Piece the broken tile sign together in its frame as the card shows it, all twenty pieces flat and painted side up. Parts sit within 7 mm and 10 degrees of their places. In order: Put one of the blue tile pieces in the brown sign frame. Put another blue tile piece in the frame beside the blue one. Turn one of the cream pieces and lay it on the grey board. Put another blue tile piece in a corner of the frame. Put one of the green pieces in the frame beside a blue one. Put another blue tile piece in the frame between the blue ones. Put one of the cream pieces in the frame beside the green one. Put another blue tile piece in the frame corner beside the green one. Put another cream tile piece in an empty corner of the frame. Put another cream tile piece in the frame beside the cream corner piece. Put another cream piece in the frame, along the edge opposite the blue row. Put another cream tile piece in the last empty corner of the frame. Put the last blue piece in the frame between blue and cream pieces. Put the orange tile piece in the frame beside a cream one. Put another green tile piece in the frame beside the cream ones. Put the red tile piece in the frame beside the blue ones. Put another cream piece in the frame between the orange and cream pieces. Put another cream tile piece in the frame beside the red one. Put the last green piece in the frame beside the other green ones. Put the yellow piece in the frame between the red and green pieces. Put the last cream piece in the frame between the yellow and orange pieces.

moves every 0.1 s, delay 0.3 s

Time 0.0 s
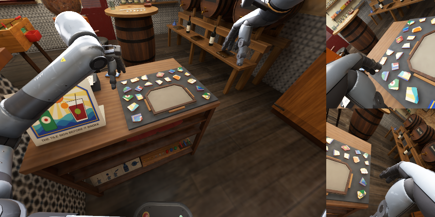C547 R560548354500600500501500600096t517487622i529606624m506607625r482607621e617542274 L453577359501600499498499400096t517513622i529394623m506393625r482393621e392573282 E501547

hold
R500498500 L500498500
R500494500e500494500 L500494500e500494500
R500488500e500488500 L500488500e500488500
R500482499e500482500 L500483499e500483500
R500478499e499480501 L500478499e500480501
R500476500e499479501 L500476500e501479502
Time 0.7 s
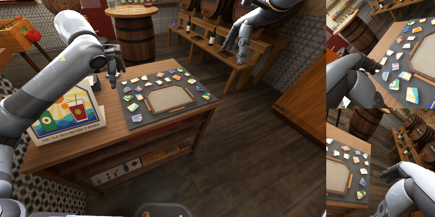C547 R560547354500600500501500600096t517487622i529606624m506607625r482607621e617542274 L453576359501600499498499400096t517513622i529394623m506393625r482393621e392574282 E501547

R500478500e499480501 L500478500e501480501
R500480500e500480500 L500480500e500480500
R500481500e500481500 L500480500e500480500
R500481500e500481500 L500481500e500480500
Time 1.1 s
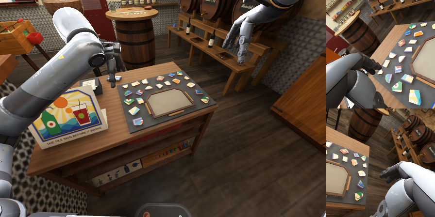C547 R560546354500600500501500600096t517487622i529606624m506607625r482607621e617542274 L453575359501600499498499400096t517513622i529394623m506393625r482393621e392574283 E501547

R500480500e500480500 L500480500e500480500
R500481499e500480500 L500481500e500480499
R500478499e500479500 L500478500e500479500
R500479500e500479500 L500479499e500480500
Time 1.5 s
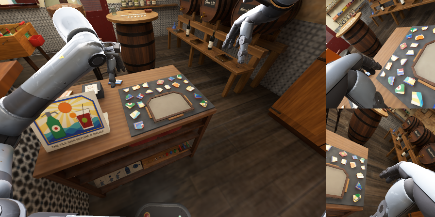C547 R561546354500600500501500600096t517487622i529606624m506607625r482607621e617542275 L453575359501600499498499400096t517513622i529394623m506393625r482393621e392574283 E501547

R500480500e500480500 L500480499e500480500
R500480500e500480500 L500480500e500480500
R500480500e500480500 L500480500e500480500
R500480500e500480500 L500480500e500480500
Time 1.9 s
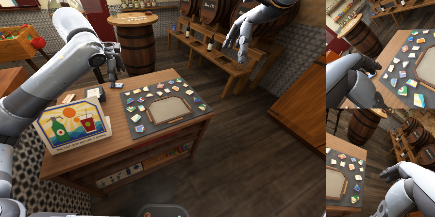C547 R561546354500600500501500600096t517487622i529606624m506607625r482607621e617542274 L453575359501600499498499400096t517513622i529394623m506393625r482393621e392574283 E501547

R500480500e500480500 L500480500e500480500
R499480500e500480500 L500480500e500480500
R499482499e500481500 L500482500e500481499
R500485499e502481498 L500485500e499481498
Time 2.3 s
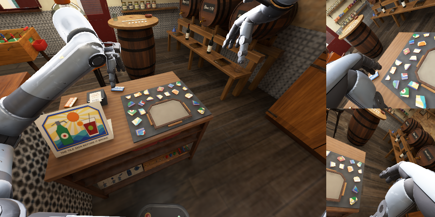C547 R561546354500600500501500600096t517487622i529606624m506607625r482607621e617542274 L453575359501600499498499400096t517513622i529394623m506393625r482393621e392574283 E501547

R500490500e502486498 L500490499e499486498
R500496500 L500496499
R500499500 L500499500
hold
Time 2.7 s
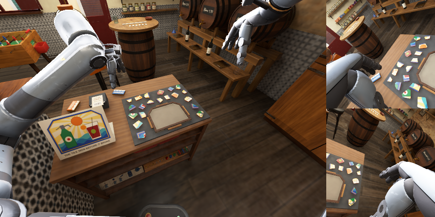C547 R560547353500600500501500600096t517487622i529606624m506607625r482607621e617543274 L453577359501600499498499400096t517513622i529394623m506393625r482393621e392574282 E501547

hold
hold
hold
B500500496
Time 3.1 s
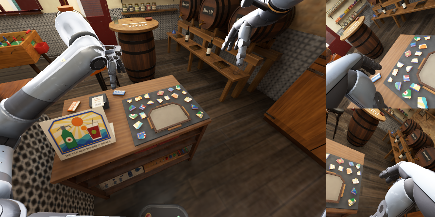C547 R560548354500600500501500600096t517487622i529606623m506607625r482607621e617542274 L453577359501600499498499400096t517513622i529394623m506393625r482393621e392573282 E501547

B500500489
B500500480
B500500472
R503500499 L502500500 B500500465
B500500458
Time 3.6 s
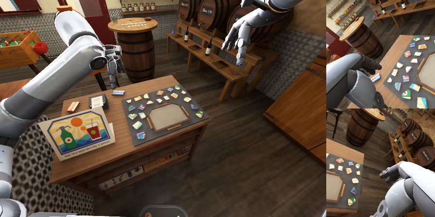C547 R560548354500600500501500600096t517487622i529606623m506607625r482607621e617542274 L453577359501600499498499400096t517513622i529394623m506393625r482393621e392573282 E501547

L502499500 B500500452
B500500446
B500500440
R501500499 B500500435
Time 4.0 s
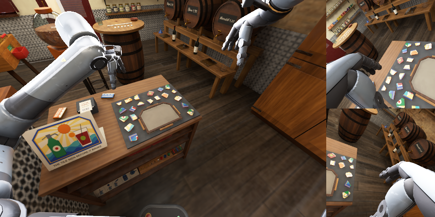C547 R561548353500600500501500600096t517487622i529606623m506607625r482607621e617542274 L453577359501600499498499400096t517513622i529394623m506393625r482393621e392573282 E501547

R502500499 B500500430
B500500425
L501499499 B500500421
B500500419
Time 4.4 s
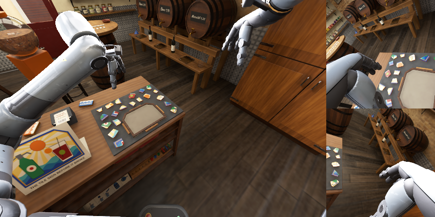C547 R561548353500600500501500600096t517487622i529606624m506607625r482607621e618542273 L453577359501600499498499400096t517513622i529394623m506393625r482393621e392573282 E501547

L501500499 B500500417
R500499499 B500500416
B500500415
B500500415
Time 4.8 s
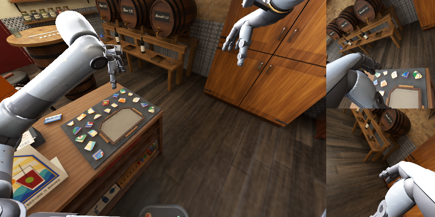C547 R561548353500600500501500600096t517487622i529606623m506607625r482607621e617542273 L453577359501600499498499400096t517513622i529394623m506393625r482393621e392573282 E501547

B500500415
B500500417
B500500419
B500500423
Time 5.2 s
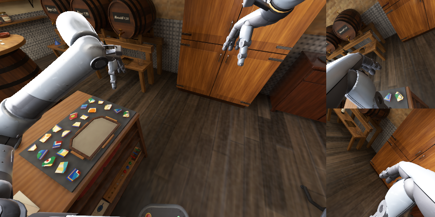C547 R561548353500600500501500600096t517487622i529606623m506607625r482607621e617542273 L454577359501600499498499400096t517513622i529394623m506393625r482393621e392573282 E501547

B500500426
B500500431
B500500436
B500500442
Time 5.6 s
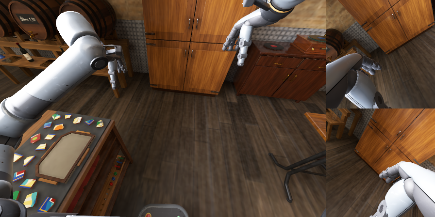C547 R561548353500600500501500600096t517487622i529606623m506607625r482607621e617542273 L454577359500600499498499400096t517513622i529394623m506393625r482393621e392573283 E501547

R499500500 B500500448
L498500500 B500500454
B500500461
R498499500 B500500469
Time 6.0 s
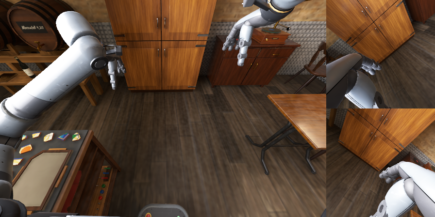C547 R561548353500600500501500600096t517487622i529606624m506607625r482607621e617542273 L454577359500600499498499400096t517513622i529394623m506393625r482393621e392573283 E501547

L499500499 B500500476
B500500484
R498500500 L498500499 B500500491
B502500500
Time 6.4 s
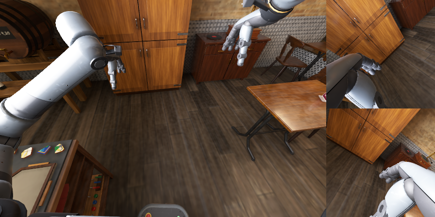C547 R561548353500600500501500600096t517487622i529606624m506607625r482607621e617542274 L453577359500600499498499400096t517513622i529394623m506393625r482393621e392573283 E501547

B507500509
L499500501 B514500519
B521501528
R498502505 L498502504 B529501537
